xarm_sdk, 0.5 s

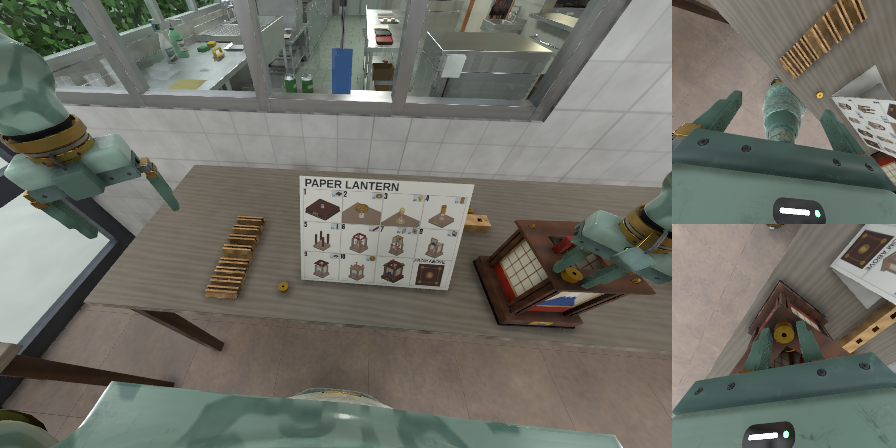R 363 -423 1032, 2 0 -100, 62 78 2, 35. L 349 364 1137, 0 0 -100, 57 -82 0, 110. Base. Camera 128 6 1413, 64 5 -77, 8 -100 0
right.set_servo_cartesian([362.7, -423.1, 1032.5, 178.9, 1.0, 141.6])
right.set_gripper_position(271)
left.set_servo_cartesian([348.9, 364.3, 1136.5, 179.9, 0.2, 34.8])
left.set_gripper_position(850)
base.move(0.0, 0.0, 0.0)

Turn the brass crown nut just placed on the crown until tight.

right.set_servo_cartesian([363.4, -423.4, 1033.2, 179.6, 1.3, 168.0])
left.set_servo_cartesian([348.9, 364.1, 1136.5, 179.9, 0.2, 34.8])
base.move(-0.1, 0.0, 0.0)
